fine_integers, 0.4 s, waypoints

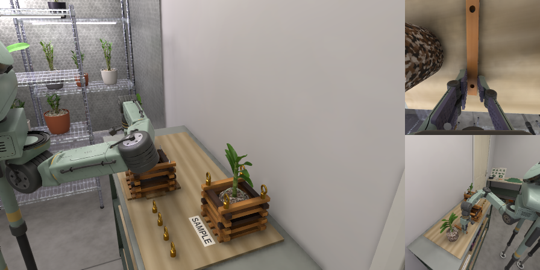R 567 221 855, 2 17 -99, -13 -98 -17, 18. Base. Camera 396 -921 1454, 37 84 -41, 92 -39 2
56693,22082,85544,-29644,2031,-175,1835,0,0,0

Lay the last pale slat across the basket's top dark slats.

56683,21963,85983,-29637,2021,-177,938,-7,0,0
